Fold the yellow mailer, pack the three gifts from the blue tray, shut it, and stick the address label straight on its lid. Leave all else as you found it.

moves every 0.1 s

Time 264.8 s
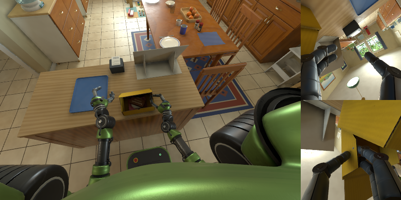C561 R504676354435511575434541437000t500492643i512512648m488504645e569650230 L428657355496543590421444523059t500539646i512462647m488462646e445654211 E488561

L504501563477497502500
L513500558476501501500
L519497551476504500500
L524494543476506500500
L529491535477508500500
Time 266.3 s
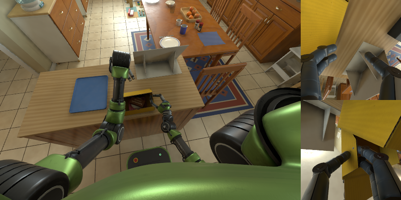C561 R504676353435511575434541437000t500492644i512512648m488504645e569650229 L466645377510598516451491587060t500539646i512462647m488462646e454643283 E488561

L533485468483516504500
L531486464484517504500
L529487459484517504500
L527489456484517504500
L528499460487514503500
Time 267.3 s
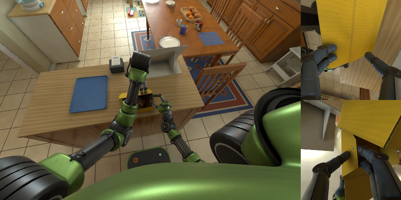C561 R504676353435512575434541437000t500492643i512512648m488504646e569650229 L488647353503599484480516597059t500539646i512463647m488463646e464642282 E488561

L502513485
L502514485
L502517487
L502519488i500497500m500497501
L501520491
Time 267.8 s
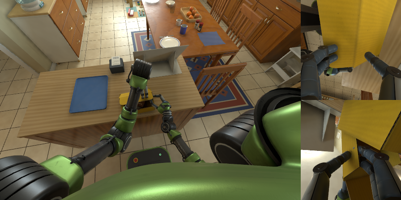C561 R504677353435512575434541437000t500493643i512513648m488505646e569650229 L490653348503599484480516597057t500539646i512464646m488465646e463645276 E488561

L500521493m500496501
L500521496i500496501m500495501
L499522498i500498501m500494501
L499520501503500501500i500501500m500494501
L498519503508500502500
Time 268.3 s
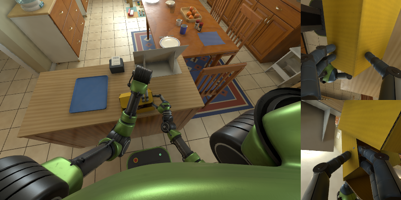C561 R504677353435512575434541437000t500493643i512513648m488505646e569650229 L490661347503599486480515597063t500539645i512459647m488460647e461648272 E488561

L498516503512500502500
L498512502515500503500t500497500i500503500m500502500
L498509501516500503500t500494500i500505500m500506500
L498506502517500504500
L498505501515500503500
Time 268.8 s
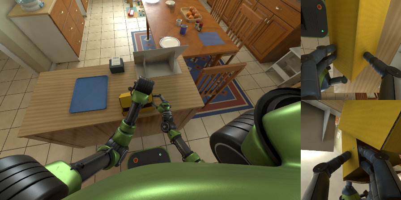C561 R504677354435512575434541437000t500493643i512513648m488505646e569650229 L489664350498600508480492598057t500535645i512461647m488462647e459652262 E488561

hold
L499501499t500500499i500501500m500502500
L500498496t500501500m500500499
L500497495497500499500t500502500i500499500m500499500
L500498496491500498500
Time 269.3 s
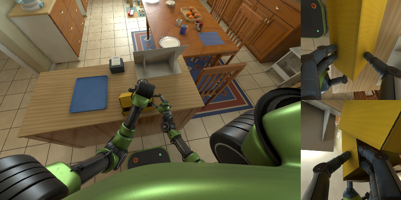C561 R504677354435512575434541437000t500493643i512513648m488505646e569650229 L489664349498599511480489597057t500537645i512462646m488462646e458653259 E488561

L499500498486500497500t500501500i500498500m500498500
L499501499483500497500
L499502499485500497500
hold
Lt500496500i500504500m500504500
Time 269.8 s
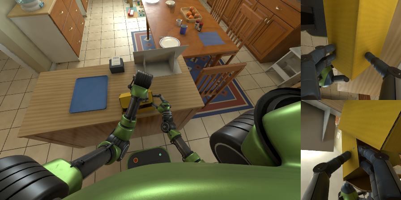C561 R504677354435512575434541437000t500493643i512513648m488505646e569650229 L489663349502600493480507598063t500539645i512459646m488459646e460649268 E488561

L499504497498500500500t500494500i500506500m500505500
hold
Li500505500
L499504498i500504500
Rt500513495i500471484m500494498
Rt500506498i500484493m500497499
R498499499t500499500i500500499m500500499 Lt500495500i500503500m500503500
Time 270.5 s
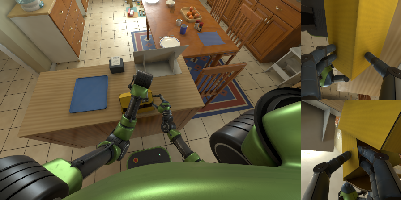C561 R504677354435512575434541437000t500493643i512514649m488505646e569650229 L489663349502600493480507598061t500538645i512460647m488461646e460649268 E488561

Rt500498500i500501500m500501500 Lt500496500m500502500
Rt500497500i500502499m500503500 Li500502500
Rt500496500i500503499m500504500 Lt500498501i500501500m500501500
Rt500490501i500506499m500511500 Lt500500501
Rt500488502i500504499 Li500501500m500501500
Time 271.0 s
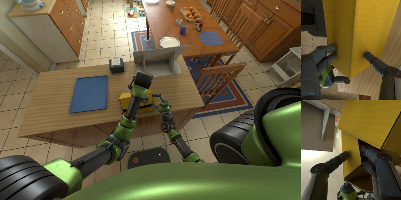C561 R504677354435513575436542436010t500487644i512518648m488511646e569650229 L490664348502600492480508598060t500537645i512460647m488461647e460649268 E488561

Rt500492502i500502499m500508501 Lt500501500i500501500m500501500
Rt500497501i500499499
Li500501500m500501500
Rm500501500 Li500502500
Lt500499500m500502500
R501498492 Lt500498500i500503500m500503500
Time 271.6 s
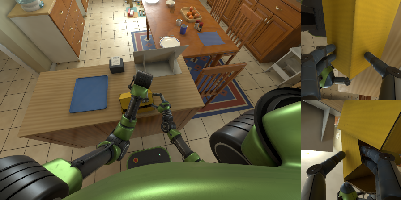C561 R504677354435513574436542436023t500479645i512520647m488519647e569650229 L490664348502600492480509598061t500538645i512459647m488460647e460649268 E488561

R504496481
R510494474
R517492474
R526489482 Lt500499500
R534486492 Li500502500m500502500
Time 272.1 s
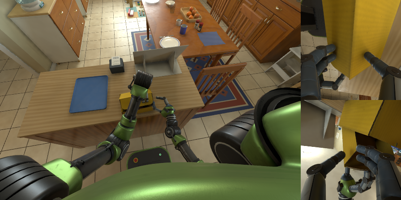C561 R511674345434513574436542436023t500479645i512520647m488519647e573646221 L489664348502600492480509598060t500537645i512460647m488460647e460649268 E488561

R530489498 Lt500500501m500501500
R519494500
hold
Lt500499500
Lm500502500
Ri500499500m500499500
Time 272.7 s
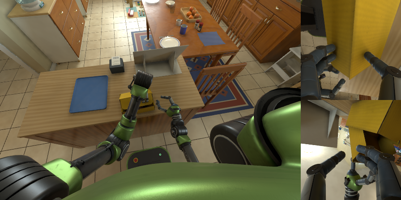C561 R517672345434513574436542436023t500479645i512520647m488519647e566644214 L490664348502600492480509598061t500537646i512459647m488460647e460649268 E488561

R500502505500504502500t500505500i500495500m500495500
R502507515499511505500i500495500
R503510524497516507500t500505500i500495500m500495500
R502512528493519508500t500505500i500495500m500495500
R500512527489519507500t500505500i500495500m500495500
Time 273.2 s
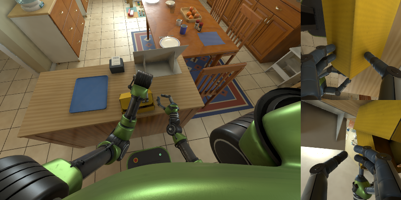C561 R518674352446510583424535446011t500486645i512514647m488513647e569647222 L489664348502600492480509598061t500538646i512459647m488460647e460649268 E488561

R498511524486517507500t500505500i500495500m500494500
R498510521484516507500t500505500i500494500m500494500
R498508519482514507500t500505500i500494500m500494500
R498506518481512507500t500505500i500495500
R497505517481510507500t500506498i500495498m500494498
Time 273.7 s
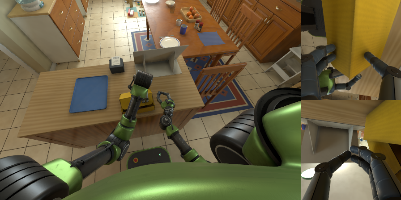C561 R519678362465526590410515460000t500493645i512506647m488505647e568652234 L490664348502600492480509598061t500537646i512459647m488460647e460649268 E488561

R497505517480509508500t500514492i500488494m500488494
R497505516480508508500t500518490i500485492m500485492
R497504516479506509500
R497504515479504509500t500509496i500492497m500492497
R496504515479502509500t500502499i500498499m500498499
